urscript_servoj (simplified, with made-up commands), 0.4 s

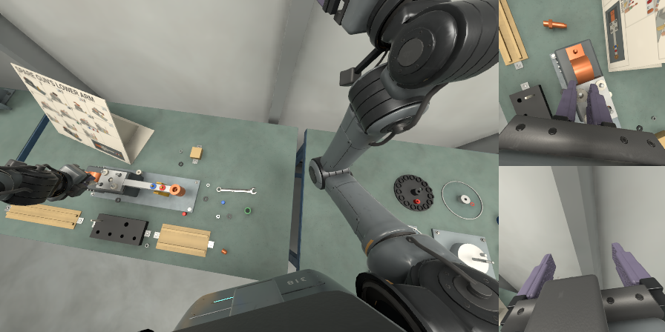R joints 44 5 -5 135 8 -98 -1, 538 -240 568, 99 0 -14, 0 -100 0, 94. L joints 109 81 -114 116 -77 -24 -18, 450 495 182, 33 28 -90, 63 -77 0, 20. Torso joints 478. Base. Camera 211 -11 722, 30 -7 -95, -21 -98 0
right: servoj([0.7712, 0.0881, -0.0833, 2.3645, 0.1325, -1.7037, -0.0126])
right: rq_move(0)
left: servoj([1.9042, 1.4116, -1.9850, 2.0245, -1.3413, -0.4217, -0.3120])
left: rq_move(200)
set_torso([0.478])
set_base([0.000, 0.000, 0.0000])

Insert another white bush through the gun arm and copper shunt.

left: servoj([1.8869, 1.4137, -1.9914, 2.0244, -1.3115, -0.4377, -0.3170])
left: rq_move(254)
set_base([0.000, 0.000, -0.0003])
